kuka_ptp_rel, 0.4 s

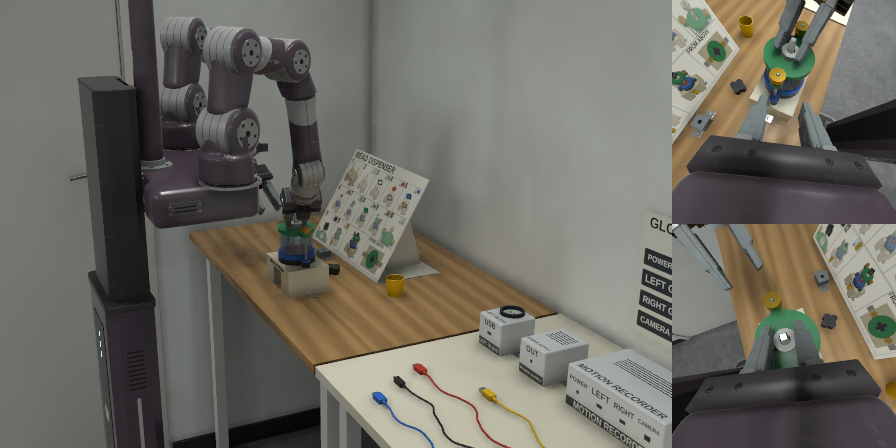R joints -28 8 81 83 120 40 10, 315 84 178, 12 69 -72, 98 -18 0, 30. L joints 44 12 78 85 58 53 5, 284 196 185, 20 -74 -64, -97 -26 0, 44. Torso joints 853. Base. Camera -436 -1794 803, 40 87 -30, 91 -42 0

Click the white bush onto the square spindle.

R: PTP_REL {A1 0.24, A2 0.36, A3 -0.33, A4 -0.18, A5 -0.62, A6 -0.13, A7 0.21}
R: GRIP(46.9)
L: PTP_REL {A1 -0.13, A2 0.10, A3 -0.03, A4 -0.10, A5 0.07, A6 0.00, A7 0.09}
